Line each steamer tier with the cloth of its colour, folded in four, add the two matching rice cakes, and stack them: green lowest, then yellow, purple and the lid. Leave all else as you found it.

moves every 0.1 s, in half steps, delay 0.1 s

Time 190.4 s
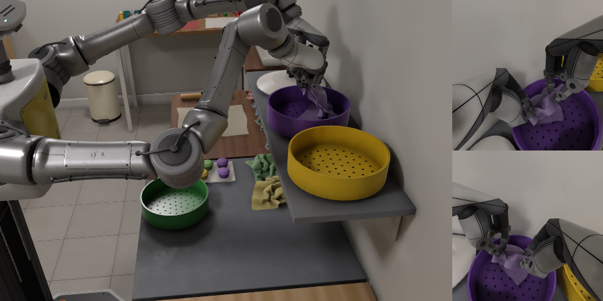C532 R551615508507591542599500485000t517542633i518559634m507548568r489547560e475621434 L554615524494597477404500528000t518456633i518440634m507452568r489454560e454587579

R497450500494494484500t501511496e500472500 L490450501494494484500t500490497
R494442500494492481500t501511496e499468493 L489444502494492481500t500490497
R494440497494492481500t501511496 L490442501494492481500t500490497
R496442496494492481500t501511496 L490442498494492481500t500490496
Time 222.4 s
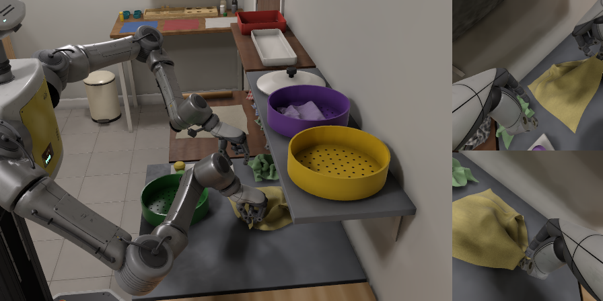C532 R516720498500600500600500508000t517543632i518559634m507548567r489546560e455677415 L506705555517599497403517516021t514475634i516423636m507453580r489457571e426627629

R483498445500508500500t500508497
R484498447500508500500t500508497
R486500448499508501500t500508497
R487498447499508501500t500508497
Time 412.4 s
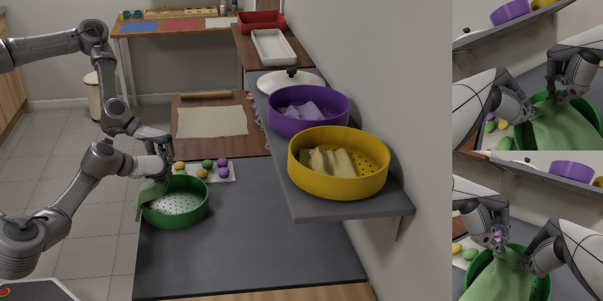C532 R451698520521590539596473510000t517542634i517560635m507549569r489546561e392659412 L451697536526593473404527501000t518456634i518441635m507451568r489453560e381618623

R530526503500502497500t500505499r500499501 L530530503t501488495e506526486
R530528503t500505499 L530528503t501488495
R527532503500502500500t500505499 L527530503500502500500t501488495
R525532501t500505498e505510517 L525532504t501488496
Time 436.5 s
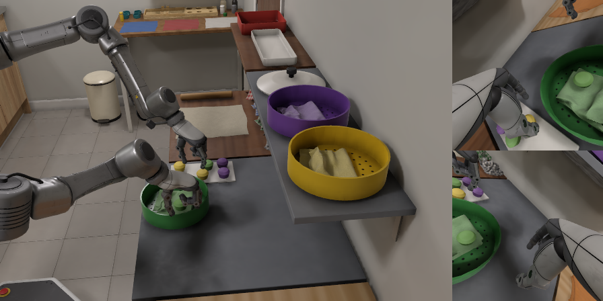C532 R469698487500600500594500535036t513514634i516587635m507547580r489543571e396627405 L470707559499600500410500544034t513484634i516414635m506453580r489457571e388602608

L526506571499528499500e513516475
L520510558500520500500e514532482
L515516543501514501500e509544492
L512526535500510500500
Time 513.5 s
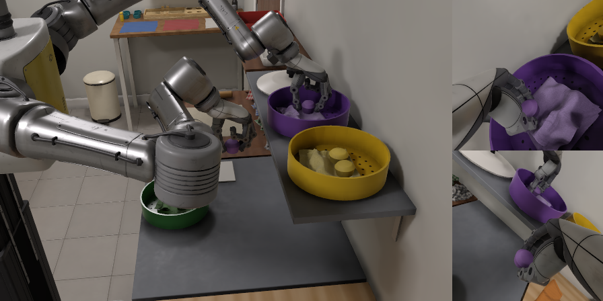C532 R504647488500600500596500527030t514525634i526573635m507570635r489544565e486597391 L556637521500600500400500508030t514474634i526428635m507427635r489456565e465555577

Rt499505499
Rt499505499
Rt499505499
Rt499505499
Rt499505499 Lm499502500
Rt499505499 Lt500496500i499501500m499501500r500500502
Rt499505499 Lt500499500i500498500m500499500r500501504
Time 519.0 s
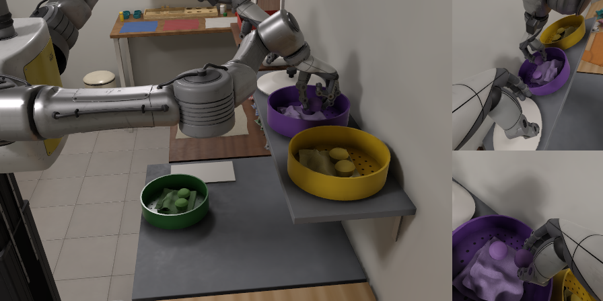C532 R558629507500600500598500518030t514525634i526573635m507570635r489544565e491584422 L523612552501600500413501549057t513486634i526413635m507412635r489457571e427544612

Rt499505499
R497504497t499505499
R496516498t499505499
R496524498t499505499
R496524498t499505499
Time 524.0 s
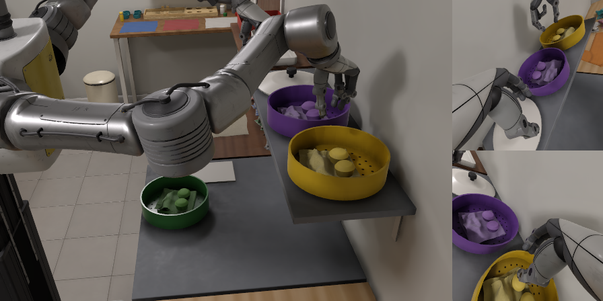C532 R558612470500600501574499567039t514523634i526579635m507579635r489544570e483578386 L523612552501600500413501549057t513486634i526413635m507412635r489457571e427544612

Ri500501500
Rt500499500
R501498483500494500500 L501498475501502501500t500498500i500501500m500501500
R505498458500482500500 L514498438501508501500t500495500i500502500m500502500r500500498e547490466
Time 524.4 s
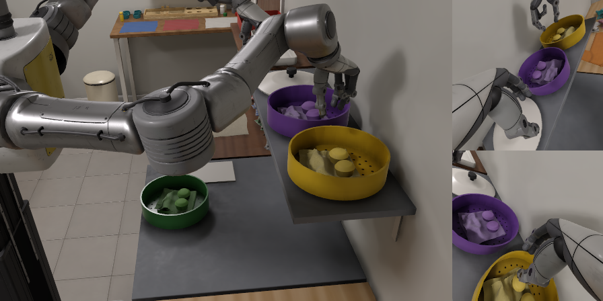C532 R558612471500600501575500567039t514523634i526578635m507578635r489544571e483578386 L523612552501600500413501549057t513486634i526413635m507412635r489457571e427544612

R509500438500472500500t500502500i500499500m500499500 L524498411500514500500t501497500i500503500m500503500r499500500e565490449
R512500433500468500500t500504500i500497500m500498500r500500498 L528498399500516500500t500497500m500502500r500500499e566494445
R510502437500468500500t500501500i500499500m499500500r500500501 L525500405500516500500t500496500i500503500m500502500r500500498e564500445
R507500442500470500500m500499500r500500501 L524500413500516500500t500498500m500503500r500500501e561502445
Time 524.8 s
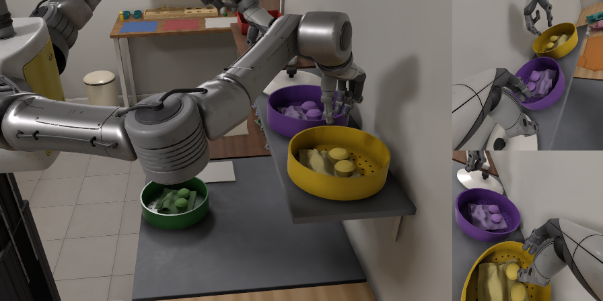C532 R560613460500600500562500579037t514524634i526578635m507578635r489544571e481579381 L527612537500600500417500556051t513482634i526415635m507415635r489457571e437542603

R504500448500470500500t500499500i499500500r500500501 L521500419499516499500i500501500m500501500e559508446
R505500449500470500500i500499500m500499500 L521502422499516499500t500496500i500503500m500503500r500499500e557512446
R507502454500468500500t500501500 L522502423499516499500t500499500i500501500m500501500r500500501e554516446
R506504456497468500500t500504500i500498500m500498500r500500498 L522504426499516499500t500498500i500504500m500504500e552518447
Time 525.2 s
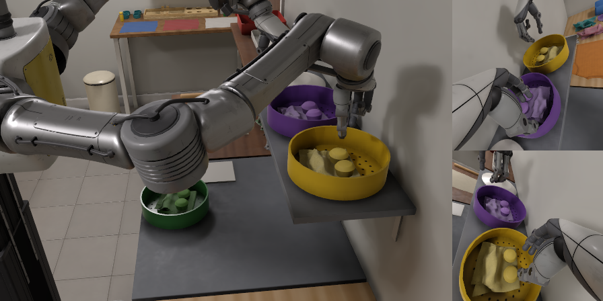C532 R563613449500600501543499590036t514524634i525577635m507577635r489544571e480580379 L533612519500600500425500566046t514480634i526417635m507417635r489456571e448542592

R505504461497470500500t500501500i500499500m500500501r500499500 L522502429499516499500t500496500m500502500r500501500
R505502463500470500500t500504500i500497500m500498500r500500499 L522502435500516497500t500499500i500501500m500501500r501500500
R503504468500472500500t500499500i501500500m500499500r500500501 L519504440500514500500t500497500i500503500m500503500
R501504472500476500500i500501500m500499500 L517504441499512499500i500502500m500501500
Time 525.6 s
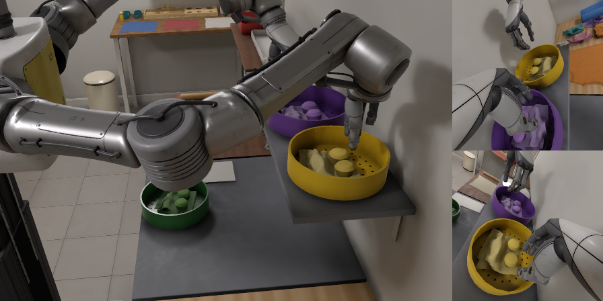C532 R565614439500600501522499598032t515527634i525575635m507576636r489543571e482581382 L538614504500600500433500574039t514476634i526421635m507420635r489457571e458545582

R501506475497480500500t500499500i500501500 L517508444499512499500t500496499m500502500r499500498
R501508475497480500500 L518510446499512499500t500498500i500502500m500502500r499500500e535526447
R503510476500482500500i500499500 L518512449500512500500t500499500i500501500m500501500
R501512477500482500500 L517514450500510500500t500497500i500502500m500502500r500500499
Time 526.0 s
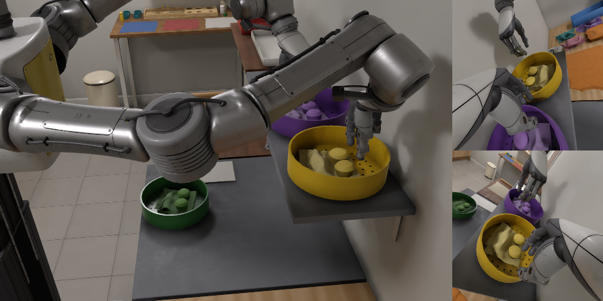C532 R566616433500600500505500600032t515526634i526575635m507575636r489543571e484581388 L542615491500600500440500580034t515473634i526423635m507422635r489457570e465550572

R500514479497482500500t500501500i500499500m500499500 L517516453499510499500t500499500r500500501
R498516483497482500500 L516518456499512499500m500501500
R496512490500486500500 L510514469t500497499i500502499m500502499r500500499
R493506498500492500500e513504547 L502506487500504497500t500501500i500501500m500501500r501500500
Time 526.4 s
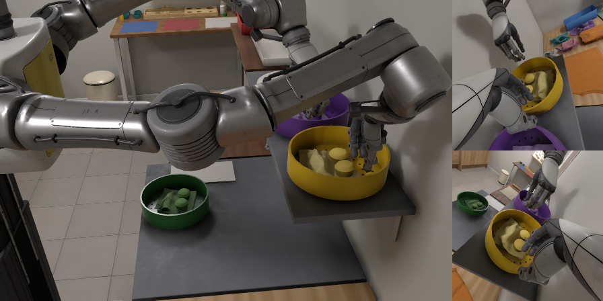C532 R567619428500600501492499600031t515527634i526574635m507574636r489543571e487580395 L547619481499600500447500585031t515472634i526425635m507424635r489457571e471556563

Re510516532 L497498500500502497500t500499500
Re506524524 Lt500498500i500501500m500501500r500500499
Re509516527 Lr499500497
Re510512532 L497498500t500501500r499500501
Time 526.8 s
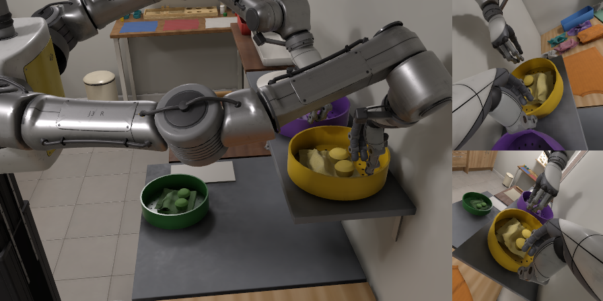C532 R568620428500600501488499599030t515527634i526574635m507574636r489543571e488584399 L548620479500600500449500586029t515471634i526426635m507425635r490457571e472557561

R494506500499494499500 L503506489500504500500t500501500i500499500r500500502
R492514497499486499500e510460574 L511514476500508500500t500498500i500501500m500501500r500499500
R489510497e511454569 L508514479t500501500r500500501
Re505474536 Lt500498500i500501500r500500499
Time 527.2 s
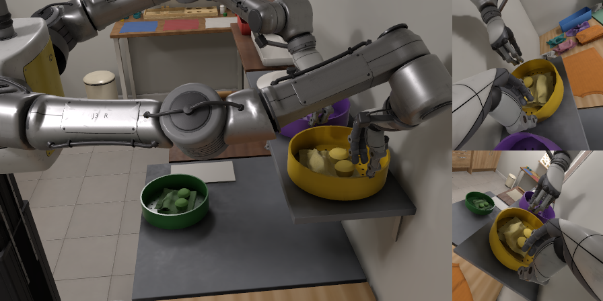C532 R568622427500600501483499599030t515527634i526574635m507574636r489543571e490582406 L549622476500600500451500587028t515470634i526426635m507426635r489456571e473560558

Lt500502501r500500501
Lt500501500
R483498502 Lr500500501
L499498501t500501500
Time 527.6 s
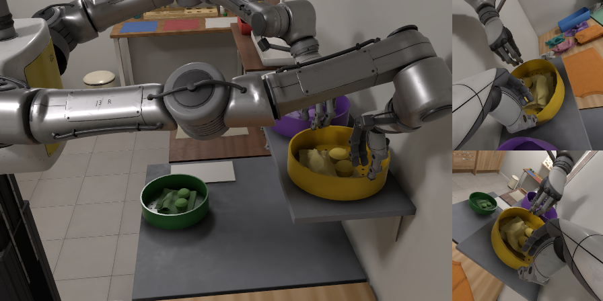C532 R568622426500600500482500598030t515527634i526574635m507574636r489543571e490579411 L549622475500600500452500588027t515470634i526428635m507427635r489456571e474561557

R486504505500498500500m500499500e501504510 L500504503i500498500m500499500
R484512509t500504499i500498499m500497499r500500499e506496527 L498512507t500496499i499500500m500501500r500500499
R482518513499498501500t500500501i500499500m500499500r500500501e502492538 L497518511t500499500i500499501m500500501r501500500e506516500
R482520513t500499500r500500501 L496520514499502499500t500499500i500499500m500499500r501500500e506518503
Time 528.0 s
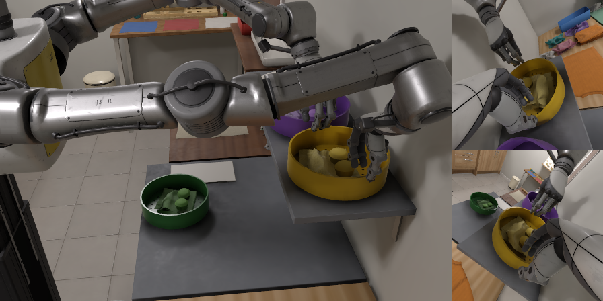C532 R568624427500600501481499598029t515528634i526574635m507573635r489543571e490578414 L550624475500600500452500588028t515471634i526426635m507426635r489456571e474562557

R482522510t500502500i500499500m500498500r500500499 L497520508t500497500i500501500m500501500r500500499e506516497
R486524502t500502500m500498500r500500499 L496524504t500500501i500503500m500503500r499500500
R490520501t500501500i500499500m500499500 L497522500500500500500t500499500i500500501m500501500
R490522501t500503499i500498500m500498499r500500499 L497522500t500497500i500502500m500502500r500500499
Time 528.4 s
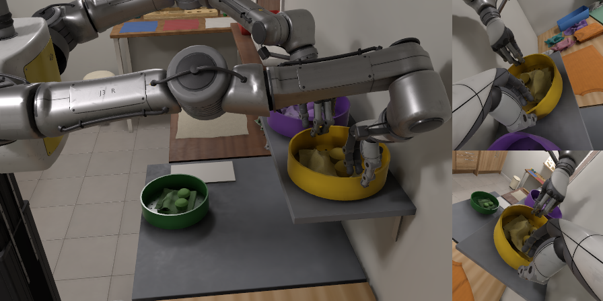C532 R567629428499600500481500598026t515530634i526572635m507571635r489543571e490575421 L550628477501600500452501588024t516468634i525427635m507428635r489456570e474563558

R489518502t500502500i500499500m500499500r500500501 L497518500t500499500i500502500m500502500r500500501
R490508504i500501500m500499500 L494508503t500497499i500503499m500501500r501500500
R490500504t500503500i500499500m500499500r500500499 Lt500502500i500502500m500501500r500500501
Rt500500501m500500501r500500501
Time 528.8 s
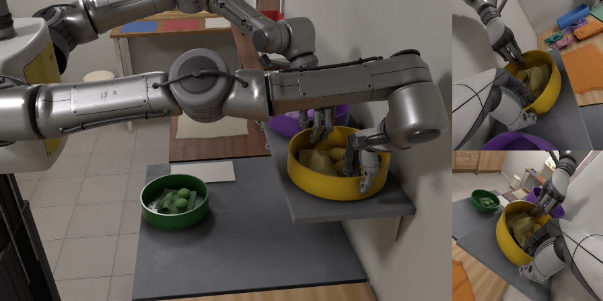C532 R567633428499600500481500598023t515531634i526571635m507570635r489543571e491577421 L550632476500600500452500588021t516467634i525430635m507430635r489456571e475565558

Rt500503500m500498500r500500499
Rt500499500m500501500r500500501
hold
Rm500501500 L497498503
L497498506
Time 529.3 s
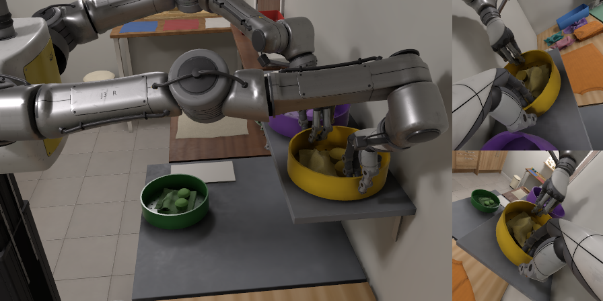C532 R567633428499600500481500598021t516533634i526570635m507570635r489543571e491577421 L550632476500600500452500588022t515468634i525431635m507430635r489456571e475565558

hold
L496498504
hold
hold
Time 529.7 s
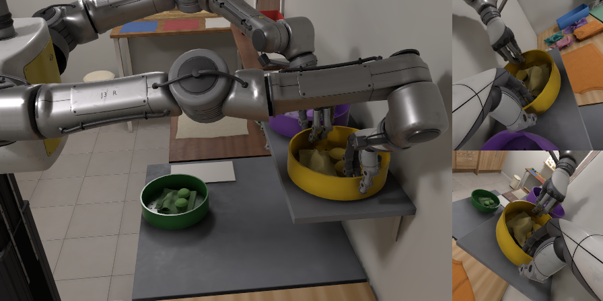C532 R567633428499600500481500598022t515532634i526570635m507570635r489543571e491577421 L550632477500600500452500588022t515468634i525431635m507430635r489456571e474565558

Ri500501500 L496498501
Rt500503500i500497500m500496500 Lt500497500i500504500m500503500
Rt501504500i500496500m500495500 Lt501496500i500505500m500504500
Rm500495500 Lt501496500i500505500m500505500
Rt501504500i500496500m500495500 Lt501496500i500506500m500505500
Ri500496500m500495500 Lt501496500i500505500m500505500
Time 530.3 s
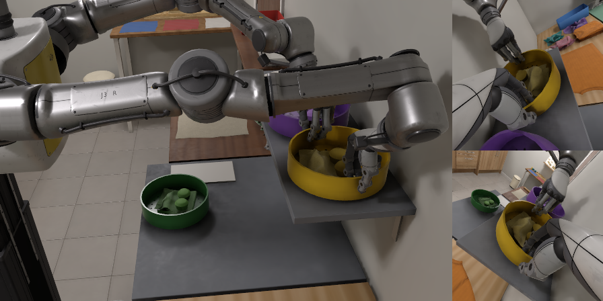C532 R567633428499600500481500598014t516536634i526566635m507565635r489543571e491577421 L550632477500600500452500588013t516465634i525436636m507434635r489456571e474565558

Rt501503500i500496500m500495500 Li500506500m500505500
Rt501503500i500496500m500495500 Lt501496500i500506500m500505500
Rt501503500i500496500m500495500 Li500506500m500505500
Rt500503500i500496500m500500499 Lt501496500m500505500
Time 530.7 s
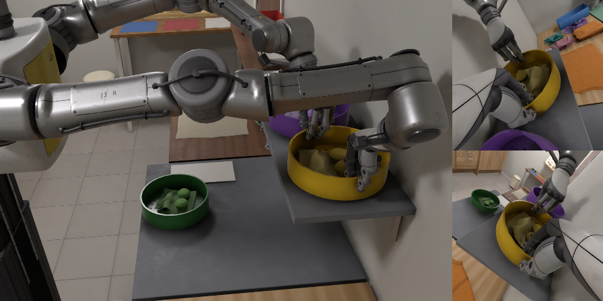C532 R567633428499600500481500598005t517539634i526562635m507560636r489543571e491577421 L550632477500600500452500588003t517460634i526442636m507441635r489456571e474565558

Rt501503500i500495500m500500499 Lt500499500i500503499m500502500
Rt501503500i500495500 Lt501490496i498508496m500504497r500500499
Rt501504500i500499500 Lt502479491i496513494m499509494r500500497
Rt500501500i499498499 Lt503473488i495516493m499512493
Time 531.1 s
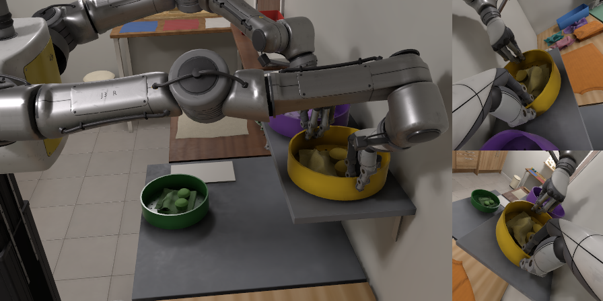C532 R567633428499600500481500598001t517542634i526558636m507560635r489543571e491577421 L550632477500600500452500588000t517459634i526444636m507443635r489456571e474565558

Rt501511496i498493497m499494497r500500498 Lt503474489m499511494r500500497
Rt502520491i497487495m499489494r500500497 Lt503475489r500500497
Rt503526488i496485494m499486493r500500497 Lt502475488r500500497
Rt502525488r500500497 Lt502475488r500500497
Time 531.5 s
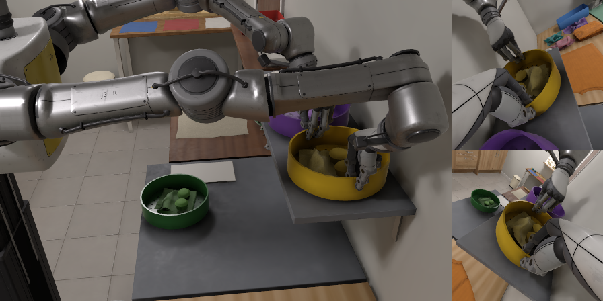C532 R567633428499600500481500598000t518544634i526557636m507559635r489543569e491577421 L550633477500600500452500588000t517458634i523444636m507444634r489456567e474565558

Rt502525489r500500497 Lt502475489r500499497
Rt502525489i497486494r500500497 Lt502475489r500499497
Rt502525489r500500497 Lt502475489r500499497
Rt502525489r500501497 Lt502475489
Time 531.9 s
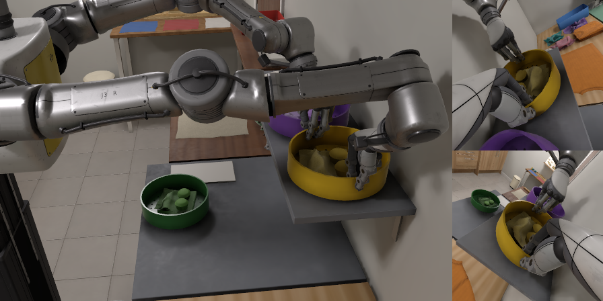C532 R567633428499600500481500598000t518544634i524557636m507558635r489543565e491577421 L550633477500600500452500588000t517458633i523444636m507444634r489455563e474565558

Rt502525489r500501497 Lt501475489r500499498
Rt502525489r500501497 Lt501475489
Rt502525489r500501498 Lt501475489r500498499
Rt502525489 Lt501475489
